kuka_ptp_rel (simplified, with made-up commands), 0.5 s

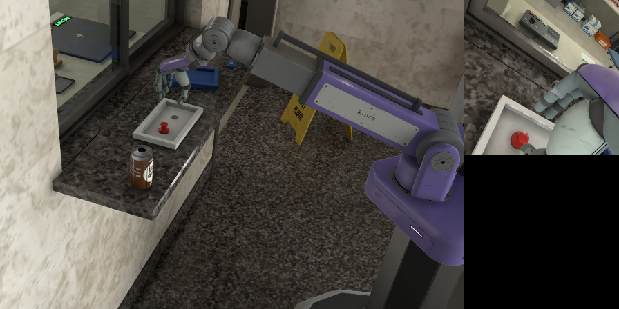R joints 37 108 119 -10 -72 16, 589 -418 142, 0 1 -100, 61 -80 0, 42, tips 15 19 121, 21 76 123, 4 76 123, -12 77 120, -27 76 107. Torso joints 614. Camera 1118 770 894, -43 -69 -58, -88 46 11

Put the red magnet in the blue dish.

PTP_REL {A1 0.64, A2 -5.15, A3 -3.1, A4 -4.81, A5 3.75, A6 8.28}
GRIP(42.2)
